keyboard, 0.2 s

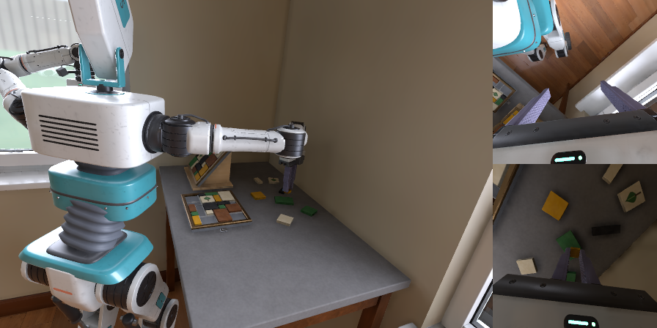R 226 483 1046, 2 100 0, 65 -1 76, 23. L -579 276 1019, 0 100 0, -97 0 24, 128. Base. Camera 548, 3 35 94, 100 -9 0

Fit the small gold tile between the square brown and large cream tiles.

R> a50 r1 s19 e6 x9
